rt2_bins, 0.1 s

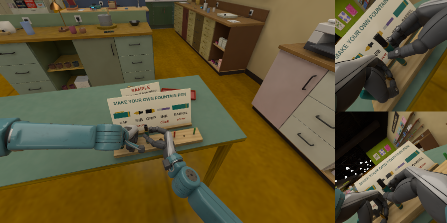R 491 36 81, 52 85 -10, 86 -51 10, 10, tips 17 36 125, 22 62 127, 5 60 129. L 490 97 17, 0 0 -100, -99 16 0, 2, tips 18 -33 106, 19 -57 108, 6 -44 74. Base. Head -6 43. Camera 146 -8 520, 73 -7 -68, -10 -99 0

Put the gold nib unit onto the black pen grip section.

0 128 128 128 128 128 128 255 128 128 128 128 128 128 128 128 128 128 128 128 128 128 128 255 128 128 128 128 128 128 128 128 127 128 128 128 128 128
